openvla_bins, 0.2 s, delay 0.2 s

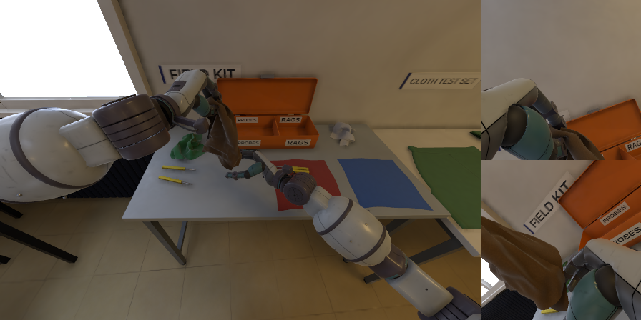R -33 22 640, -98 14 15, 0 -71 70, 62, tips 22 17 153, 30 99 155, 6 99 154. L -71 -152 485, 34 8 94, 0 100 -8, 0, tips 21 -53 151, 31 -71 154, 6 -66 152. Base. Head 0 45. Camera 1447, 0 -71 -71

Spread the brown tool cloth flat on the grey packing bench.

128 128 128 128 128 128 99 128 133 128 128 125 128 128 126 128 128 128 128 128 128 128 0 128 128 128 128 128 128 128 128 128 128 128 128 128 128
